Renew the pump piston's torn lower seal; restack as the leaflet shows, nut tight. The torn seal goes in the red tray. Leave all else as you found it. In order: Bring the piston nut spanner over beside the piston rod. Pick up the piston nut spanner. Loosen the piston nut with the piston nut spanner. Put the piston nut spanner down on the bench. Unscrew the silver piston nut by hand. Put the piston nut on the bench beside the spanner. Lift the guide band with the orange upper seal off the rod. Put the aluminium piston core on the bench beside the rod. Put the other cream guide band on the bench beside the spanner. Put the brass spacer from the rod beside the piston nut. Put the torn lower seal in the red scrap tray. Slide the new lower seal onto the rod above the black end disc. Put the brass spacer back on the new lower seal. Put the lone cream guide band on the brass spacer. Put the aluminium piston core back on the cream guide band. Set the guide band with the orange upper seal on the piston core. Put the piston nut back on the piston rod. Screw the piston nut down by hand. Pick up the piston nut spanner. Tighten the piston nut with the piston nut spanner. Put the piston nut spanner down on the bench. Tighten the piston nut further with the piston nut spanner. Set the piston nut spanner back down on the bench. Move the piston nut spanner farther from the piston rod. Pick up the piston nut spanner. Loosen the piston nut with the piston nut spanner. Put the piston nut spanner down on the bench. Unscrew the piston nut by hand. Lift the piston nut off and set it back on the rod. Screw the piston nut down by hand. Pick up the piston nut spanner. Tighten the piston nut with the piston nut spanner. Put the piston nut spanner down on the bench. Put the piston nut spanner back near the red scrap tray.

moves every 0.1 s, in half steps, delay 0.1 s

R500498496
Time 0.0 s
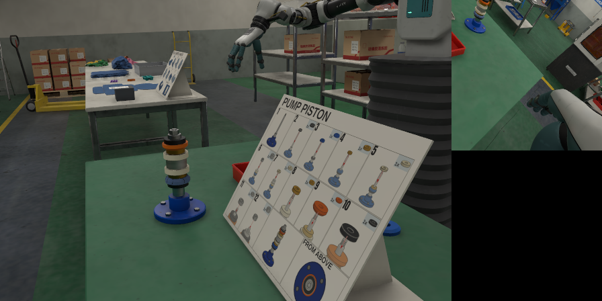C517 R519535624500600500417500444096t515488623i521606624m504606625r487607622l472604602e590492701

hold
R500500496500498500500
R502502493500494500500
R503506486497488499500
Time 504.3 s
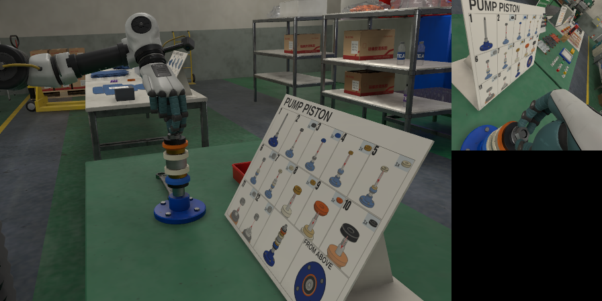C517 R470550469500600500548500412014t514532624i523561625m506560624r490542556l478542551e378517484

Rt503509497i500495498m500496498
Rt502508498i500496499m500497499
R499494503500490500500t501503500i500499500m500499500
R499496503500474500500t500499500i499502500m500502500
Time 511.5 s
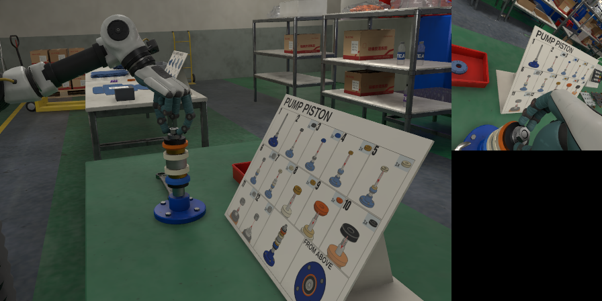C517 R470551469499600500597500476024t515527625i524566625m506565625r490543557l478541551e370526467

R496494501502386499500r500499506l501499505
R496496501502394499500t500505500i500496500m500497501r500500507l501499506
R498494501502406499500t500506500i500495500r500500505
R498496501500416500500m500495500
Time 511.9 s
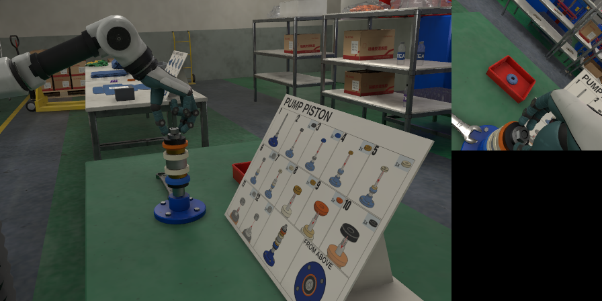C517 R470551469500600500582500557020t515529625i524564626m506565626r490540565l479539559e375517454

R498494501500424500500t501506498i500498499m500498498l501500500
R496494501502442499500t500503499i500499500m500498499l500499500
R495494504502478499500m500499500
R496496501500520500500t500508498i499497499m500498499r500500499l500500499
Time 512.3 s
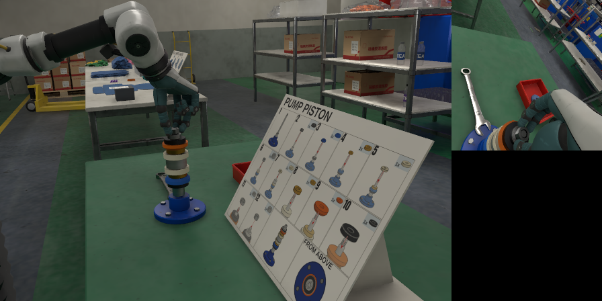C517 R470551469500600500551500586016t516530625i524561625m506562624r490540566l479539560e382508457

R496496501498558501500t500515496i499494498m500495498r500500497l501500497
R496496501500582500500t501517495i499494498m499494498
R497496503499596498500r500500497l501500497
R497496503499600498500t502513496r500500497
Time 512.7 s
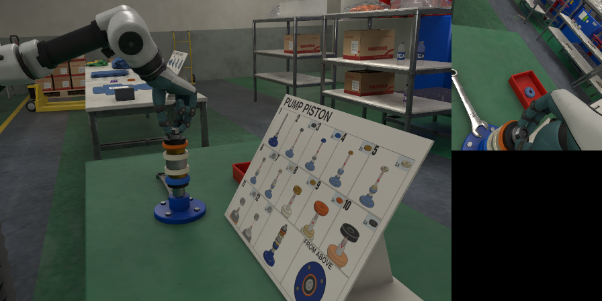C517 R470551469499600500573501568013t514532624i524560625m506560624r490540564l479539557e376516454

R500496504499606498500t502512497m500496499r500500497l500500497
R499496503500616500500t502510497i499495499m500497499r500500497
R499496503498624501500t502509498i499496499m500498499r500500497l500501498
R499496503498626501500t503508498i500498499l500501498
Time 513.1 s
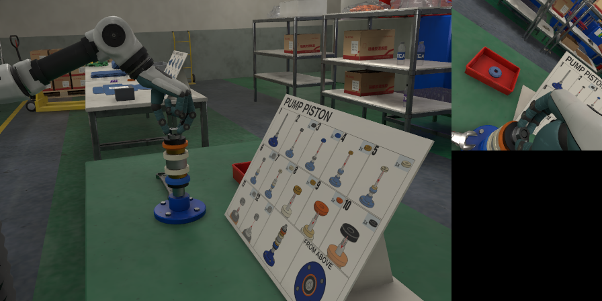C517 R470551469500600501600500494013t514532624i524560625m506560625r490540560l479539554e369526465

R499496503497624499500t502506498i500498499m500499499r500501499
R499494503497620499500t502505499r499502500l500501500
R498494501496604501500t502504499i499499500m500499500r500501500
R498494501496556501500t501501500i500499500m500499500r500499500
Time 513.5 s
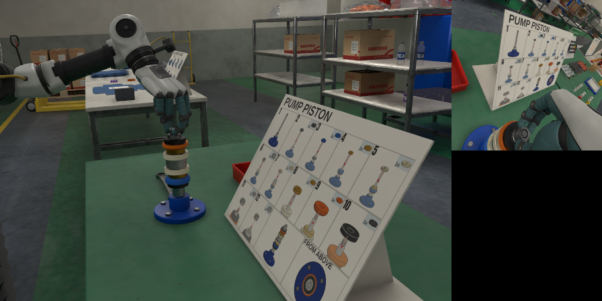C517 R470551469501600501571500429014t514531624i524560625m506561624r490541558l479540552e374523479

R496496500498502501500t499498500i500502500m500501500l500499500
R496498500500440500500t499496500i500504500m500502500
R495496498501400502500t499495500i500505500m500504500
R496496500500380500500
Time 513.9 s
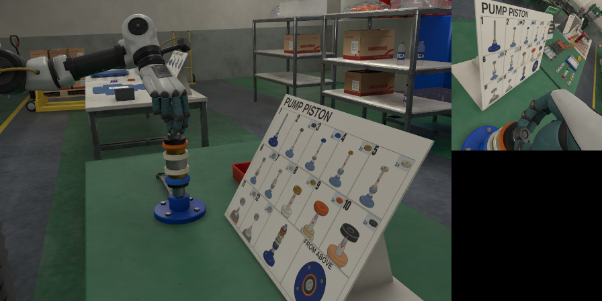C517 R470551469500600500563500423017t515530625i524562625m506562625r490540558l478540553e375521481

R496496501500376500500m500503500
R499496503500376500500i500501500r500500502l500500503
R499496503500378500500i500501500r500501505
R499496503502384499500t501500500l501499503
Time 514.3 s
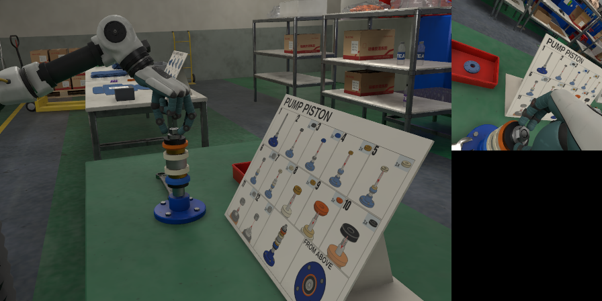C517 R470551469499600500600501492024t514526624i524565625m506566625r490540559l478540553e370526464

R496494501502392499500t501502500m501500501r500500504l501500505
R498492501502402499500t501506500i500496501m501496501r500500504
R498494501502412499500t500506500i500496500
R498494501503422501500i500496500m500495500
